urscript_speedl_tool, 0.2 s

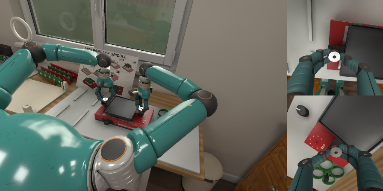R 46 528 641, 0 100 0, -45 0 89, 20, tips 0 -19 145, 12 18 146, -12 19 146. L -161 529 702, 0 100 0, 98 0 -21, 19, tips 0 18 145, 12 -18 147, -12 -17 147. Base. Camera 636, 6 56 82, 99 -11 0

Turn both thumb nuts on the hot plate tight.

speedl(in_tool([0.005, -0.001, 0.001, 0.00, 0.00, 2.24]), a=5) # right
rq_move(244) # right
set_thumb([0.000, 0.010, -0.005]) # right
set_index([0.000, -0.010, -0.005]) # right
set_middle([0.000, -0.005, -0.005]) # right
speedl(in_tool([0.000, -0.002, 0.001, 0.02, -0.01, 2.24]), a=5) # left
rq_move(246) # left
set_thumb([0.000, 0.000, 0.000]) # left
set_index([0.000, 0.000, 0.000]) # left
set_middle([0.000, 0.000, 0.000]) # left
set_base([0.000, 0.000, 0.00])
